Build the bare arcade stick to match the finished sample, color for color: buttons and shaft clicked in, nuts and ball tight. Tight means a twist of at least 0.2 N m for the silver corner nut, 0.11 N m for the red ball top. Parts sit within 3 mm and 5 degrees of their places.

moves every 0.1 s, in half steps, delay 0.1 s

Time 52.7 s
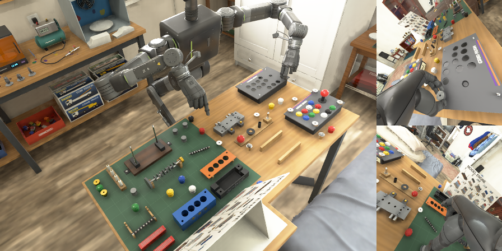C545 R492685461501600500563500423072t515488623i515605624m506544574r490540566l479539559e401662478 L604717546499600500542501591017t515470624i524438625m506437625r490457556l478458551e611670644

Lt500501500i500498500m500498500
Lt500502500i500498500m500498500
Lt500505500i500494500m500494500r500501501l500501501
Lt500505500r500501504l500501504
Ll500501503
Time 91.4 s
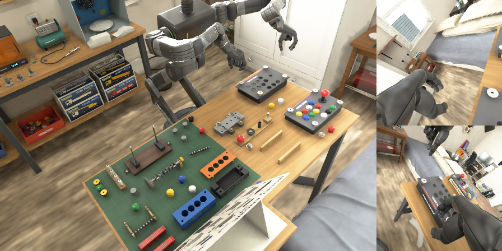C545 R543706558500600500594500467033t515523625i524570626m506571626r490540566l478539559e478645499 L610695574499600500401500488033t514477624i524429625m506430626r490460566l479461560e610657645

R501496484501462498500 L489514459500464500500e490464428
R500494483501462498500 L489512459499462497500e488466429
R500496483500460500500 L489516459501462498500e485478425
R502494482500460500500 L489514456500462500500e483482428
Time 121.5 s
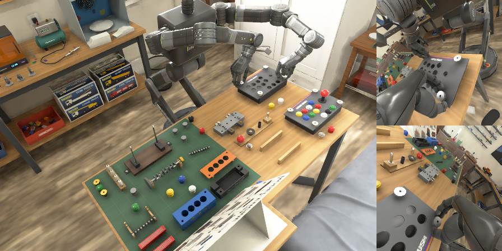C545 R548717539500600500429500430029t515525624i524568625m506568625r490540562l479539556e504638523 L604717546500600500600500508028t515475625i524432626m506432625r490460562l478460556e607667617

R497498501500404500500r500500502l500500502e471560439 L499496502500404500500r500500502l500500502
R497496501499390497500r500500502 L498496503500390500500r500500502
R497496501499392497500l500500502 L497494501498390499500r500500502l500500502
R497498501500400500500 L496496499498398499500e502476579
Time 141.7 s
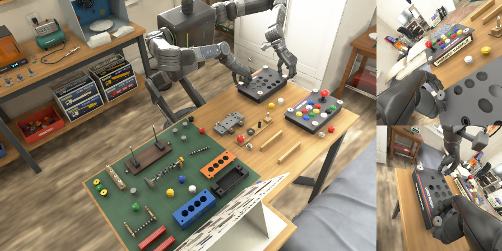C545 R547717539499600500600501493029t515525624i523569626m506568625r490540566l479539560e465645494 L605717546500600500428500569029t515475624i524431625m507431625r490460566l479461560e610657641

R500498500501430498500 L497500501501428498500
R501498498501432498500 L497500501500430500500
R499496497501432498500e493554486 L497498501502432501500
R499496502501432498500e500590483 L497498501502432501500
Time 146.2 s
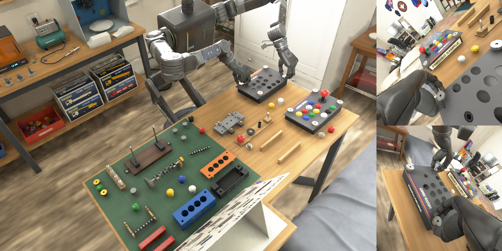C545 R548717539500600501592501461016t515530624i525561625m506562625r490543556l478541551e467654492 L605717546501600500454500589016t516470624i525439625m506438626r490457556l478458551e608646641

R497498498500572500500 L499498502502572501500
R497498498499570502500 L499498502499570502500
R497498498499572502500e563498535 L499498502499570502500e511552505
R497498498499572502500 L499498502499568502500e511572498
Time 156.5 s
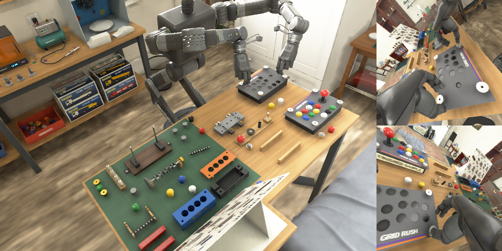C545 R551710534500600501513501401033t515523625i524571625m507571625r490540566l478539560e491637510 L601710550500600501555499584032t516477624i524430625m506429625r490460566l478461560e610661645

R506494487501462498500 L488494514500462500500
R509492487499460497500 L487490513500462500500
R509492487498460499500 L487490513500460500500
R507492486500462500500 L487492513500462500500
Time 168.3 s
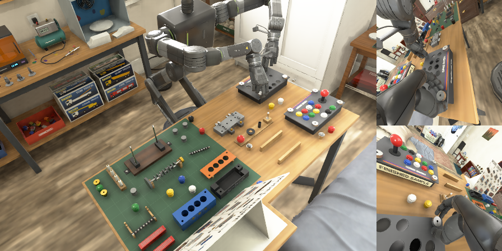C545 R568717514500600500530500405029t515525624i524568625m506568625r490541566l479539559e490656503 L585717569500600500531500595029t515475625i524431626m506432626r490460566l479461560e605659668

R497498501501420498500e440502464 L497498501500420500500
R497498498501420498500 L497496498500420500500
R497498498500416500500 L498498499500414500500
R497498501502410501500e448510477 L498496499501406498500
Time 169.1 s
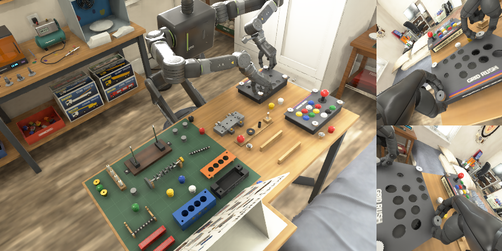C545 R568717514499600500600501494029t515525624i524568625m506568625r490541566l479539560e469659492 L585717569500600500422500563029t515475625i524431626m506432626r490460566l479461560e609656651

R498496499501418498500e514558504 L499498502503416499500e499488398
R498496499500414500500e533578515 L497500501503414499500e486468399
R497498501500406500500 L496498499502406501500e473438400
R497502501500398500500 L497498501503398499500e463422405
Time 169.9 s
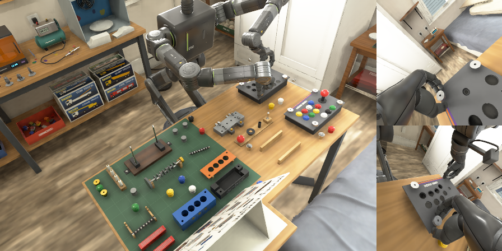C545 R568717514500600500535500594029t515525624i524568625m506568625r490541566l479539560e487674501 L585717569500600500418500443029t515475625i524431626m506432626r490460566l479461560e602639615

hold
hold
hold
hold
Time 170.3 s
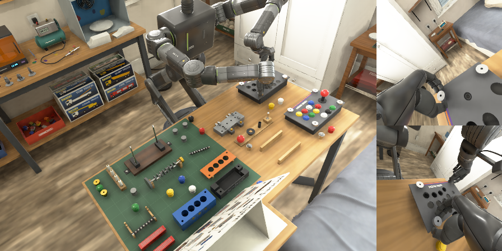C545 R568717514499600500527500596029t515525624i524568625m506568625r490541566l479539560e490673503 L585717569500600501423500436029t515475625i524431626m506432626r490460566l479461560e601639614

hold
R500500500
hold
L499500502
hold
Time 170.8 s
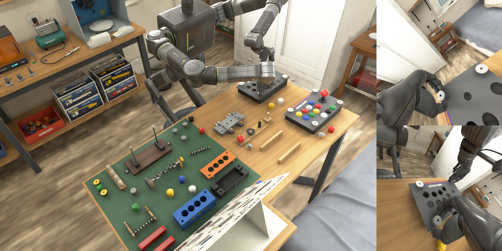C545 R568717514499600500527500596029t515525624i524568625m506568625r490541566l479539560e490673503 L585717569500600501423500436029t515475625i524431626m506432626r490460566l479461560e601639614

hold
Ri500499500m500498500 Lt500497500i500502500m500502500
Rt500504500i500496500m500495500 Lt500494500i500506500m500505500
Ri500496500m500495500 Lm500505500
Ri500495500m500495500 Lt500499500i500506500m500506500
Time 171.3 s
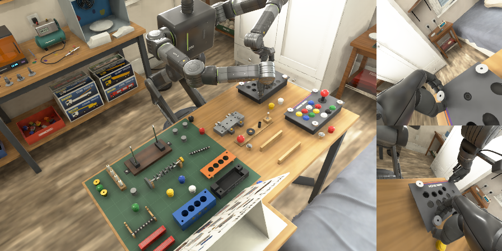C545 R568717514499600500527500596026t515525624i524567625m506566625r490541566l479539560e490673503 L585717569500600501423500436024t515473625i524433626m506434626r490460566l479461560e601639614

Rt500503500i500498500m500499499 Li500506500m500506500
Rt500503501i500501500 Li500506500m500501500
Rt500499500i500499499m500498499 Lt500491498i499502499m500502498r500500499
Rt501506498i499495499m500495499r500500499l500500499 Lt501484496i499504498m500505497r500500497l500500498
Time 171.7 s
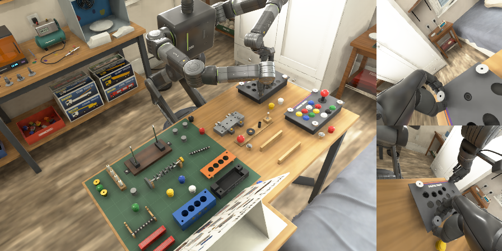C545 R568717514499600500527500596021t515529625i524565625m506564625r490541566l479539560e490673503 L585717570500600501423500436020t515473625i524439626m506438626r490460566l479461560e601639614

Rt501512496i499491498m499492498r500500497l500500497 Lt501483495i499505497m500506497
Rt501516496i498491498m499491497l501500497 Lt501486496r500500497l501500497
R497498501498502499500t501514496r500500497 L497496501500502500500r500500497
R497498501498534499500t501515496i498491498m500491497r500500497l501501497 L498496499500534500500r500500497l501499498
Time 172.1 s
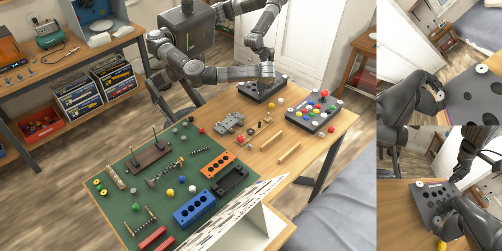C545 R568717514499600500527500596017t515531624i524563625m506562625r490540563l479539557e490673503 L585717569500600501423500436017t515471624i524439625m506438625r490460563l479461557e601639614

R497498501500574500500i499491497 L500496500498574499500t501486496r500500497l500500498
R496498499500598500500r500500497l500500498 L497496501498598499500e512490554
R497498498501602498500r500501497l500500498 L497496501498602499500t501484495i498506498m499507497r500500497l500500498
R498498499501598498500 L498496499500598500500t501482495i498508498m499508497l500499498
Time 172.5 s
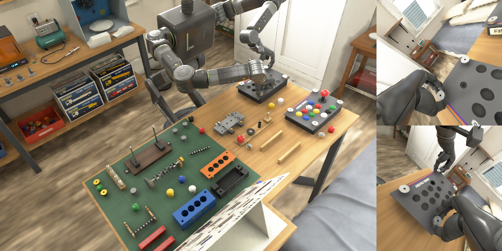C545 R568717514499600499570501572017t514530624i524563625m506562626r490540560l479539554e479675497 L585717569500600500402500482017t515471624i524438625m506438625r491460560l479460554e603638620

R497498501501592498500 L497496501500590500500r500499498l500499498e516506588
R497498501500588500500r500501498l500501498 L497496501500586500500i499509497l500499498e516526595
R497498501500588500500 L497496501498586499500r499499499
R497498501500586500500e502482501 L499496502498584499500r499499499l500499499
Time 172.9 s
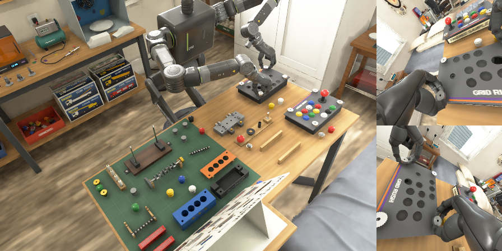C545 R568717514499600500599501515017t514530624i524562625m506562625r490542557l479540552e469670492 L585717569500600501411500545016t516470624i524438625m505438625r491459557l479459552e606640638

R497498501498588499500t503515495r499501499l500501499 L499496502498588499500
R498498499498594499500 L497496501500594500500
R498498499500592500500 L497496501500592500500r500498499
R498496499501586498500e556490524 L497498501499584502500
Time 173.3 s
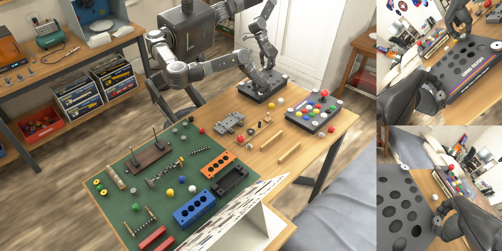C545 R568717514499600500589501454017t515530624i524562625m506562625r490542556l478541551e472667493 L585717570501600501454500589016t516470624i524438625m505438625r490458556l478458551e606648659

R498496499500580500500 L497498501499578502500
R498496499500576500500 L497496501499574502500
R498498499500574500500 L498496499498572499500e502524508
R497498501500572500500 L498496499498572499500e508536498
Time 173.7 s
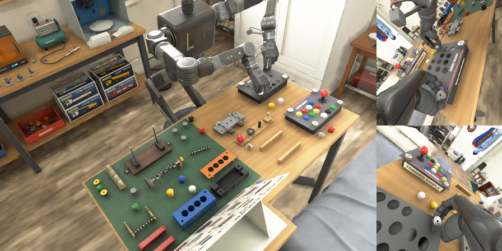C545 R568717514500600501551501414017t515529624i524562625m506561625r490542556l478541551e482666498 L585717569500600500507500600016t516470624i524438625m505438625r490457556l478458551e604652668

R497498501499576502500 L498496499500576500500
R497498501502582501500e563488550 L497496501500584500500e517536468
R497498501500590500500e566464559 L497496501500592500500
R498496499500598500500e567466565 L499498502500600500500
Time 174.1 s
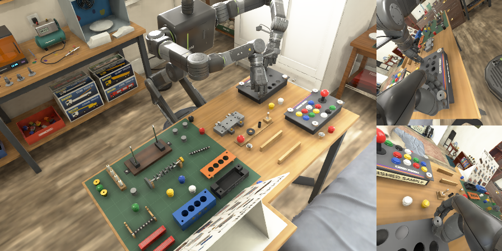C545 R568717514500600501499501400017t515529624i524561625m506561625r490543556l478542551e494666506 L585717569500600500558500581016t516470625i524438625m505439625r490457556l478458551e606658665

R498496499500604500500e565490568 L497498501500604500500
R498498499500608500500e563494574 L497498501500608500500
R498496499500592500500t503517495i499494499r500501500e552484569 L497496501500592500500
R498496499500552500500 L497496501500554500500
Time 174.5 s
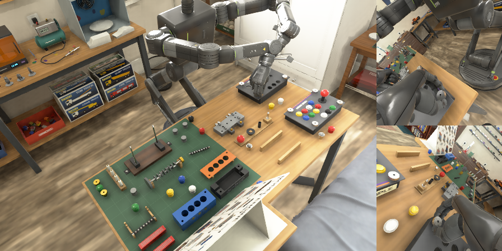C545 R568717514500600500433500426017t514529624i524561625m506561625r490543556l478542551e507662519 L585717569500600500597501522016t516469625i524438625m505438625r490457556l478458551e610660650

R497496501
R497496501501502498500
hold
Rt503514496i499494498m500493497 Lt499486495m500507497
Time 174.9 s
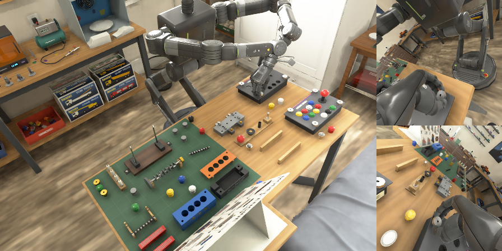C545 R568717514500600500423500437017t514529624i524561625m506561625r490543556l478541551e510660524 L585717569499600500600501508016t516469625i524438625m505438625r490457556l478458551e610660643

R498498499500500500500t501506499i499498499m500497499 Lt500494498i499504499m500503499
Rt500499500i500501500m500501500 Lt500501500i500499500m500499500
Rt500499500 Lm500499500
Rt501499500i500502500m500502500 Lt500501500i500498500m500498500
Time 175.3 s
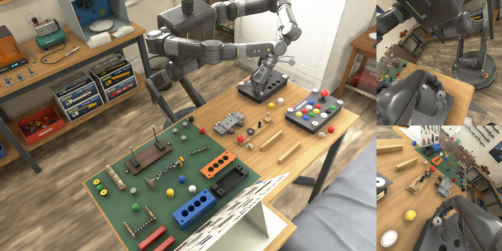C545 R568717514500600500423500437020t513527624i524563625m506563626r490543556l478541551e510660524 L585717569499600500600501508020t516471625i525436625m505436626r490457556l478458551e610660643

Rt501498500i500503500m500502500 L497498501t500502500i500498500m500498500
Rt501496500i500505500m500505500 Lt500504500i500496500m500495500
Ri500505500m500505500r500500503l500499501 Li500496500r500501502l500500503
Rt501499500r500498506l501498505 Lm501497500r500502506l500501504
Rr500496505l500499504 Li499499500r500501504l501502506
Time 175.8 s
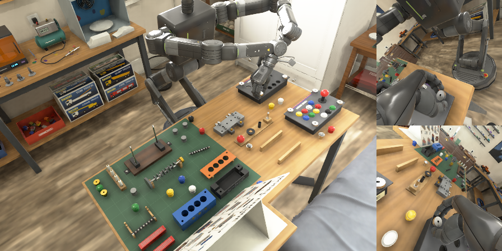C545 R568717514500600500423500437028t514524624i524567625m506568626r490543557l478541551e510660524 L585717569499600500600501508027t516475625i525432625m505432626r490457556l478458552e610660643

Rr500498505l501499506 Lr500501506
Rr500499505 Lt499500500r500501505l500500502
R497498501500498500500r500501503l501499504 L497498501500498500500r500502503l500500502
R497498501500466500500r500500502l500500502 L497498501500466500500r500500502
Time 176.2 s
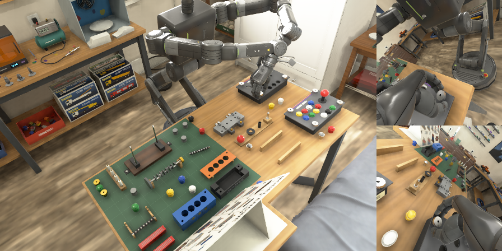C545 R568717514500600500423500437030t515524624i524569625m506569626r490540564l479539558e510660524 L585717569499600500600501508029t515475625i524431625m506431626r490459564l479460557e610660643

R496498499500426500500e465488452 L497498501500426500500r500500501
R494496501500400500500 L499496502500400500500
R496498502501396498500 L497496501500396500500l500501501
R497496501501400498500 L497496501498400499500
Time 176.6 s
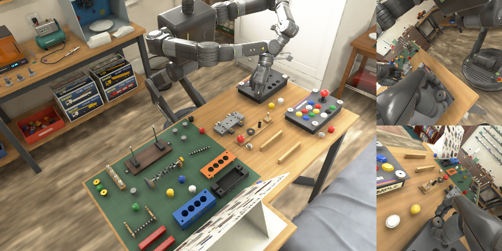C545 R568717514500600500456500410030t515524624i524569625m506569626r490540566l478539560e504658516 L585717569500600500588500548029t515475625i524431625m506431626r490460566l478460559e609661654

R497498501500406500500e439498447 L496496499498406499500e485494562
R497498501500412500500 L496496499500410500500l501500500
R497498501500416500500 L496496499499416502500
R496500499501422498500 L497498501499420502500
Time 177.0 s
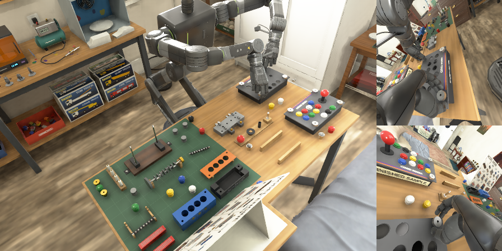C545 R568717514499600500522500402030t515524624i524569625m506569626r490540566l478539560e491656505 L585717569500600500538500592029t515475625i524431625m506431626r490460566l478461560e606660667

R498498499501422498500 L497498501500420500500
R498498499501420498500e439500466 L498498499501418498500
R497498501500416500500 L497498498499416497500
R496498499500412500500 L498496499498412499500
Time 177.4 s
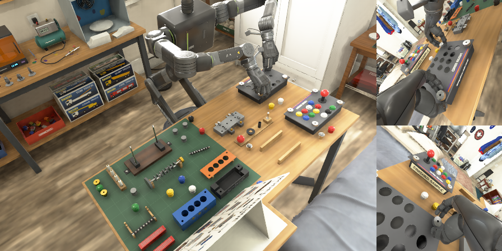C545 R568717514499600500571500430030t515524624i524569625m506569626r490540566l479539560e479657497 L585717570500600500483500599029t515475625i524431625m506431626r490460566l479461560e606660668

R497498501503408499500 L498496499500406500500
R498496499503412499500 L498498499500408500500e518478401
R498496499501416498500 L498498499501414498500
R498498499501418498500 L500498500501416498500
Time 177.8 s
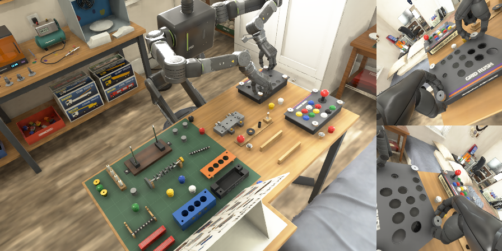C545 R568717514499600500599501485030t515524624i524569625m506569626r490540566l479539560e470659492 L585717569500600499428500569029t515475625i524431625m506431626r490460566l479461560e609658654

R498498499501418498500 L499498502503418499500
R498498499500418500500e523564508 L497498501503418499500e495484400
R499498502500410500500e543574519 L497500501504410501500e482454398
R497500501500402500500 L497498501503400499500e468426397
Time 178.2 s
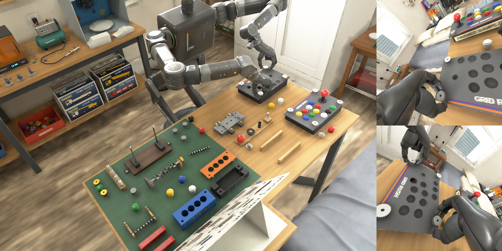C545 R568717514499600500591501541030t515524624i524569625m506569626r490540566l478539560e470668492 L585717569500600499402500519029t515475625i524431625m506431626r490460566l479461560e610655634

R497500501500396500500 L499496502503394499500e459420407
R499496502501392498500 L499496502503392499500e456424422
R498496503501420498500 L499496502502422501500
R498496503500464500500 L497496501500464500500
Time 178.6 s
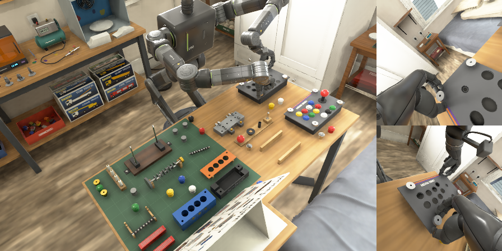C545 R568717514500600500542500591030t515524624i524569625m506569626r490540566l478539560e485674500 L585717569500600500414500449029t515475625i524431625m506431626r490460566l479461560e602640616

R496498502497492501500 L496498502
R497498501
hold
Rt500503500i500496500m500495499 Lt500495500i500504500m500505500
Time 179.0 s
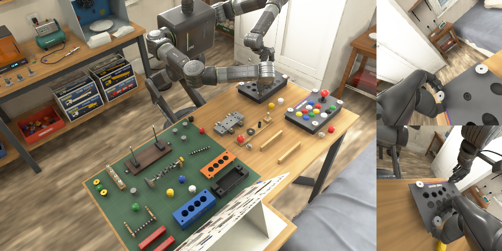C545 R568717514500600500527500596030t515524624i524569625m506569626r490540566l478539560e490674503 L585717569500600500423500436029t515475625i524431625m506431626r490460566l479461560e601639614

Rt500505500i500495500m500494499 Lt500494500i500505500m500506500
Ri500495500m500494500 Lt500494500i500505500m500506500
Rt500504500i500495500m500495500 Lt500499500i500505500m500506500
Rt500504500i500494500m500501500 Li500505500m500501499
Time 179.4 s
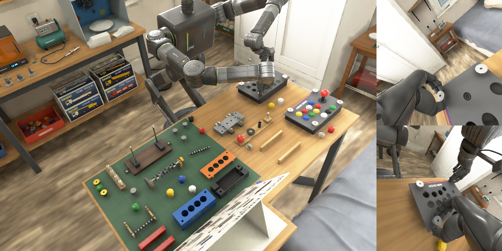C545 R568717514500600500527500596021t515528624i524565626m506564625r490540566l478539560e490674503 L585717569500600500423500437021t515472625i524436625m506436626r490460566l479461560e601639614

Rt500503499i499498499m500498499 Lt500496499i500501500m500502499
Rt501510497i499496498m500495498r500501498l500500498 Lt501489497i499503499m500505498r500500499l500500499
Rt501512497i499495498m500494498r500500497l501500497 Lt501484496i499505498m500508498r500500497l500500497
R497498501500512500500i499493498m500494498r500500497 L497498501500512500500m499507497
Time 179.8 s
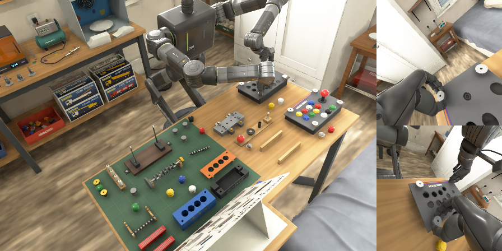C545 R568717514500600500527500596018t515530624i524563625m506563625r490541565l478539558e490674503 L585717569500600500423500437018t515471625i524438626m507437626r490460565l479461559e601639614

R497498501500550500500t501511497r500500497l501501497 L499498502500548500500m499507497r500500497l501500497e500488517
R497498501500584500500r500500497 L499496502500584500500r500500497
R496498499500600500500r500500497l500500498 L497496501500600500500i499505498l501499498
R498498499500600500500t502513496i498492498m500493497r500500497l500500498 L497498501500600500500t500483495i499506498m500508497r500500497l500500498e519498576
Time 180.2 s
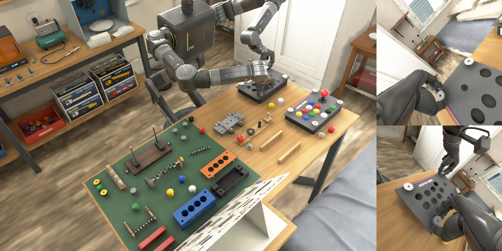C545 R568717514499600499562501578017t515531624i524563625m506563625r490540561l479540555e481675498 L585717569500600500404500471017t516470625i524438625m506438626r490460561l479461555e602637618

R498498499499596497500t502515496m500491497l500500498 L499498502500596500500t500482494i499508497l500500498
R497496501499592497500t502516495i498491497r500501497l500501498 L499496502498590499500t500481494m500509496r500499497l500500498
R497498501501588498500m499492497l500501498 L499496502498588499500l500499498e517538603
R499498502500586500500 L499496502498586499500t500482494e516558612
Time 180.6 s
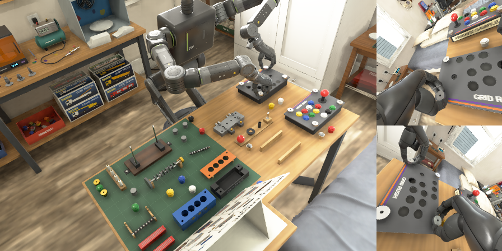C545 R568717514499600500597501524017t515531624i524563626m507563625r490541558l478540552e469671492 L585717569500600500407500536016t516470625i524438625m506438626r490460558l479460553e605638634

R499498502500586500500e512482503 L499498502498586499500r499499499l500499499
R500498500500590500500r500501499l500501499 L499498502498590499500
R498496499500594500500 L499496502500594500500
R498496499500590500500 L500496500499590502500t499483494r500499499l500499499
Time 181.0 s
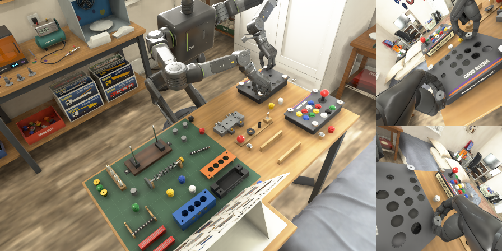C545 R568717514499600500593501463017t515530624i524563625m506562625r490542556l478542551e470667492 L585717569501600501446500584016t516469624i524438625m506438626r490459557l478459552e607648656

R498496499498586499500m500493497r499501499 L500498500499584502500
R498496499498582499500e561492531 L500496500499578502500
R498498499500578500500 L500496500499574502500e498516518
R498496499500576500500 L500496500497574501500e503526502
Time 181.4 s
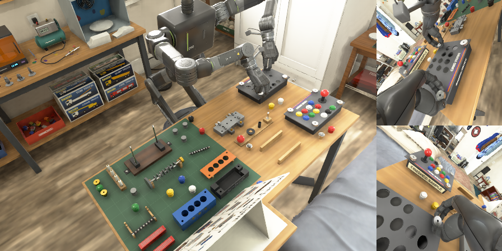C545 R568717514500600500557500418017t515530624i524562625m506562625r490542556l478542551e481666497 L585717570501600501501499600016t516469624i524438625m506438626r490458556l478458551e605653667

R498498499499576502500e537502525 L500496500497574501500e508538491
R498498499501582503500e565500546 L500496500499580502500e510538475
R498498499501588503500e567478555 L498496499502586501500
R498496499501596503500e567464565 L498496499502596501500
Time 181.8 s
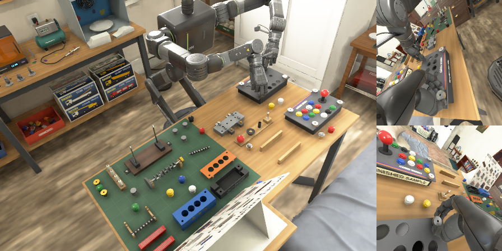C545 R568717514500600501505501400017t515530624i524562625m506561625r489542556l478542551e493666504 L585717570501600500553500585016t516469624i524437625m506437626r490458556l478458551e606659666

R498496499500602500500e564480567 L498496499502602501500
R498496499500606500500e563496571 L498496499501606503500
R497498498502602501500e557486572 L498496499501602503500
R496496499502572501500 L497496498501570503500
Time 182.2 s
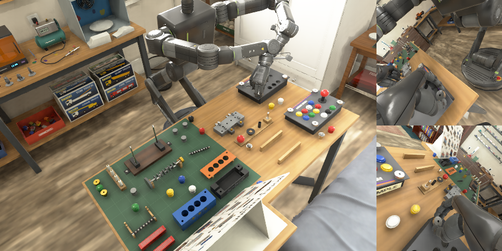C545 R568717514501600500439500421017t514530624i523561625m506562625r489542556l478542551e505662517 L585717570500600499596500529016t515469624i524438625m506437626r490458556l478458551e609659652

R497494501 L497496498502530501500
Ri499494498r500501500
hold
R497496501500500500500t504512496i500497499m500495498 L497496501t498485496r500499500
